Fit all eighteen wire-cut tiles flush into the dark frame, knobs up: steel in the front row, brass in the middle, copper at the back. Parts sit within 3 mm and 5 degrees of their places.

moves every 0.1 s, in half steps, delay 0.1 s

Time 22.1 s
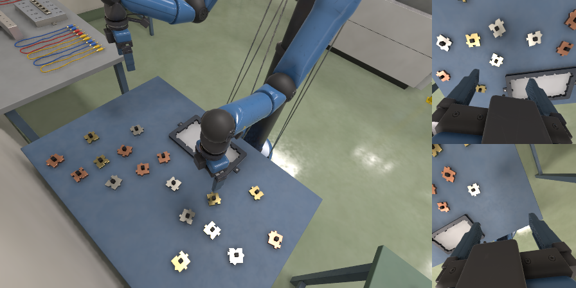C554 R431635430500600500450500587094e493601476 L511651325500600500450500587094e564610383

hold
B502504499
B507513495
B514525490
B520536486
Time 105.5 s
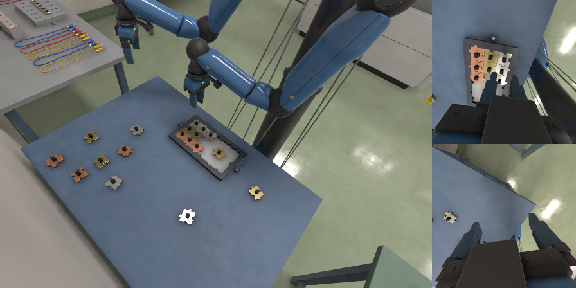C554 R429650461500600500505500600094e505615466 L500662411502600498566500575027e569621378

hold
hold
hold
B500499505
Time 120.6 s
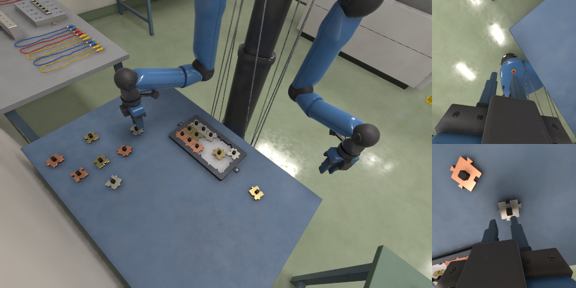C554 R439687396501600499439501579028e504644442 L631680351500600500400500497027e606643423

R487512503
hold
hold
hold
R499512502
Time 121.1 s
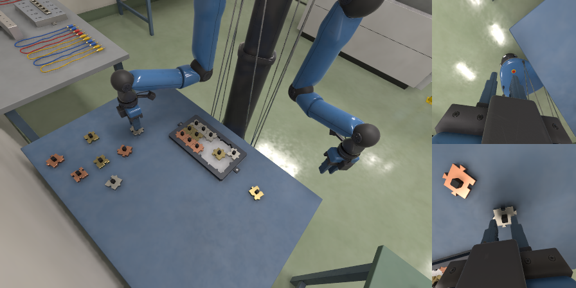C554 R437689397500600500439500579028e502644441 L631680351500600500400500497027e606643423

R500524503502500501495
R500526503
R500522500
R500512500
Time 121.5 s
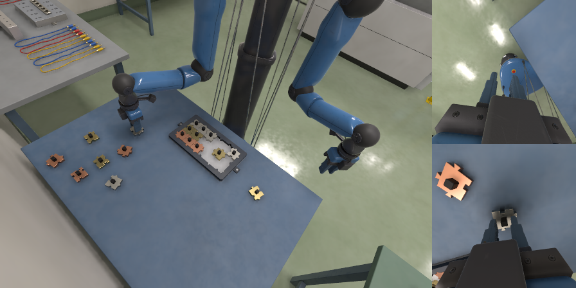C554 R437693397500600500439500579023e503644442 L631680351500600500400500497027e606644423

R500504500
hold
R500500500500500500477
hold
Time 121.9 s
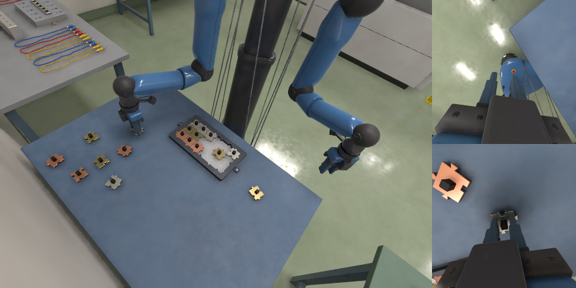C554 R437695397500600500439499579023e503644442 L631680351500600500400500497027e606643423

hold
hold
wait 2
R500478500
R504454501
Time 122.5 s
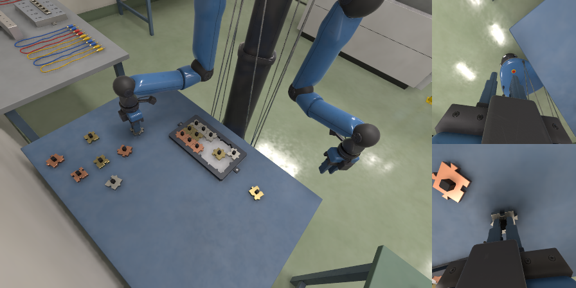C554 R437695397500600500439499579013e503644442 L631680351500600500400500497027e606643423

R522436495
R546430488500498500500
R572450484500496500500
R590478481498496499500
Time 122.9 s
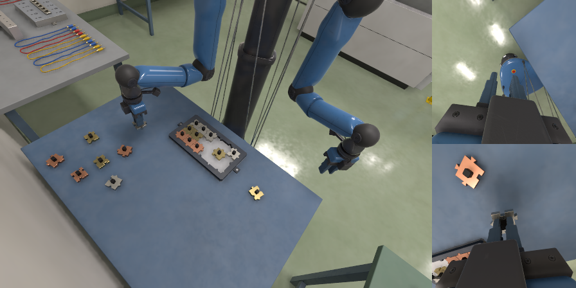C554 R444681395499600500438499578013e504644443 L631680351500600500400500497027e606644423

R596492480498494499500
R598498481501494498500
R600500481501494498500
R599500480498494499500
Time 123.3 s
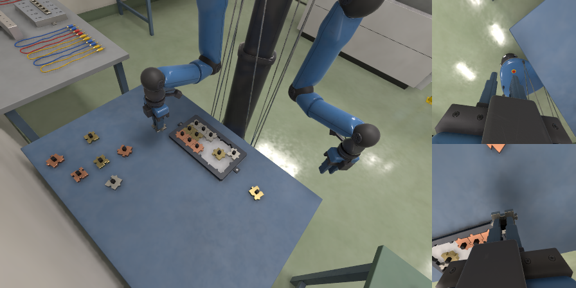C554 R463679392499600501435499576013e510643452 L631680351500600500400500497027e606644423

R598500481498494499500
R599500483500494497500
R599498483500494497500
R599500483498494499500
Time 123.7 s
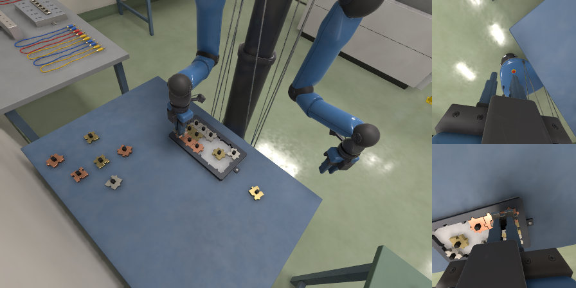C554 R487679387499600501431499573013e508641461 L631680351500600500400500497027e606644423

R599500483500494500500
R599500483501494498500
R601500484500494497500
R601500484500494497500
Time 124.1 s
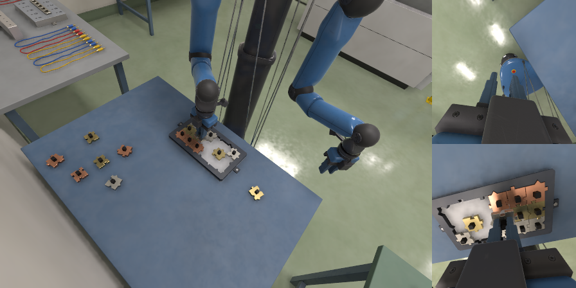C554 R509679384499600501428499569013e500641461 L631680351500600500400500497027e606643423

R598504484500494497500
R591510486
R570524490500498500500
R546536494
